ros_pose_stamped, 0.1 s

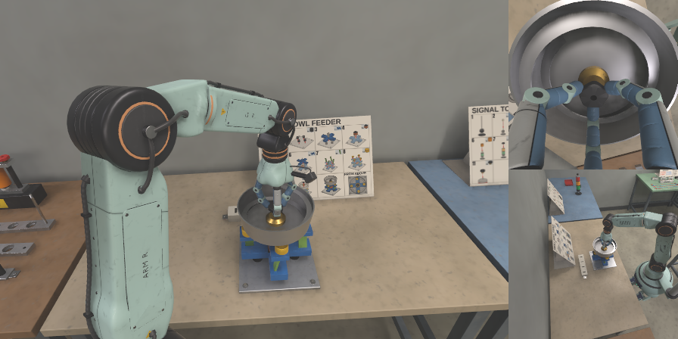R 328 -243 207, 0 0 -100, -51 86 0, 32, tips 0 -24 146, 21 13 146, -21 12 146. Base. Camera -282 -195 718, 84 0 -54, -3 -100 -5
pose: {position: {x: 0.3285, y: -0.2428, z: 0.2072}, orientation: {x: -0.267, y: 0.964, z: -0.001, w: 0.002}}
gripper: {position: 0.0322}
thumb: {thumb_x: 0.0000, thumb_y: -0.0238, thumb_z: 0.1462}
index: {index_x: 0.0212, index_y: 0.0131, index_z: 0.1458}
middle: {middle_x: -0.0206, middle_y: 0.0116, middle_z: 0.1465}
base: {forward: 0.0000, left: 0.0000, turn_left: 0.000}

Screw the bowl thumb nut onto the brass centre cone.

pose: {position: {x: 0.3284, y: -0.2428, z: 0.1990}, orientation: {x: -0.267, y: 0.964, z: -0.001, w: 0.002}}
gripper: {position: 0.0172}
thumb: {thumb_x: 0.0000, thumb_y: -0.0050, thumb_z: 0.1377}
index: {index_x: -0.0023, index_y: -0.0001, index_z: 0.1320}
middle: {middle_x: 0.0041, middle_y: -0.0036, middle_z: 0.1314}
